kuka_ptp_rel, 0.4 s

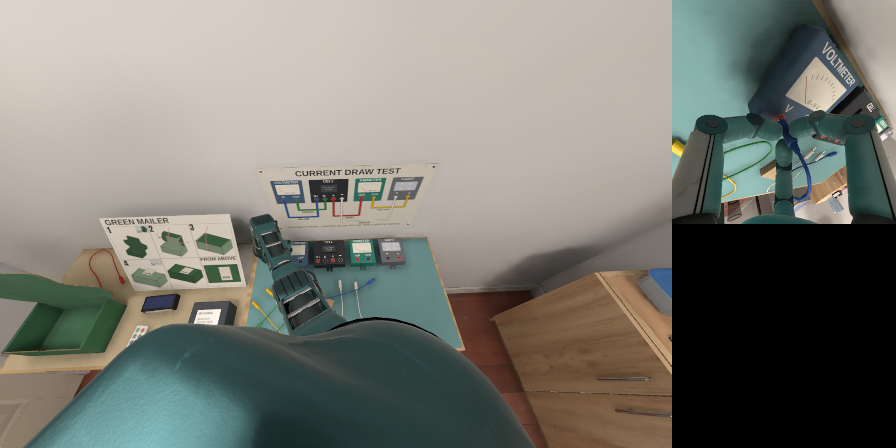R joints -62 36 50 13 -82 109, 332 404 52, 29 -33 -90, 60 -67 44, 11, tips 0 -11 134, 13 8 136, -14 8 135. Torso joints 762. Base. Head 31 54. Camera 91 40 847, 50 30 -81, 52 -85 0

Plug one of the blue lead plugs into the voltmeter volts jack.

PTP_REL {A1 3.27, A2 -2.93, A3 5.78, A4 6.83, A5 -1.18, A6 -3.22}
GRIP(16.8)
SET_thumb({thumb_x 0.0, thumb_y -4.9, thumb_z 1.0})
SET_index({index_x 1.0, index_y 0.6, index_z 0.1})
SET_middle({middle_x -0.1, middle_y 0.2, middle_z 1.1})
